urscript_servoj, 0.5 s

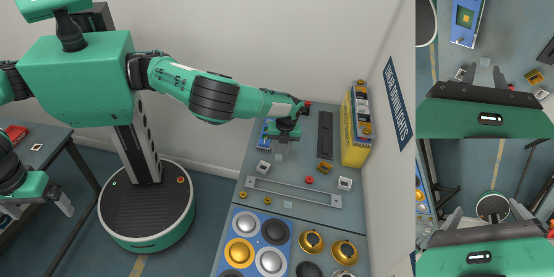R joints 110 11 -90 82 -72 96 -108, 577 39 1115, 0 0 -100, 0 -100 0, 110. L joints 112 25 110 113 -99 -57 36, 217 682 859, 1 0 -100, 21 98 0, 41. Torso joints 585. Base. Camera 880 430 1633, -69 -2 -72, 3 100 -6
servoj([1.9118, 0.1930, -1.5646, 1.4381, -1.2488, 1.6835, -1.8763]) # right
rq_move(0) # right
servoj([1.9588, 0.4337, 1.9115, 1.9709, -1.7274, -0.9878, 0.6343]) # left
rq_move(160) # left
set_torso([0.585])
set_base([0.000, 0.000, 0.0000])

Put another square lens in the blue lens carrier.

servoj([1.9116, 0.1919, -1.5647, 1.4368, -1.2488, 1.6838, -1.8765]) # right
servoj([1.9356, 0.4499, 1.9472, 1.9600, -1.6972, -0.9647, 0.6091]) # left
set_base([0.000, 0.000, 0.0001])
